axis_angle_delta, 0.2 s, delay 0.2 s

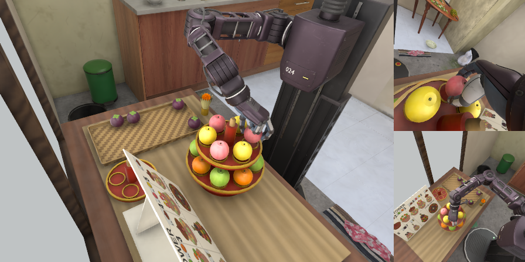R 432 68 203, -3 8 -100, -42 91 8, 44, tips 13 10 104, 20 67 105, 5 67 105, -9 35 48, -18 35 44. Base. Camera 903 325 659, -51 -53 -67, -75 66 6

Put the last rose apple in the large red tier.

position: 0.0 -0.2 -1.6; gripper: 3.0; thumb: 0.0 0.8 -0.1; index: 0.0 -0.3 -0.1; middle: 0.0 -0.5 -0.1; ring: 0.0 0.0 0.0; little: 0.0 0.0 0.0
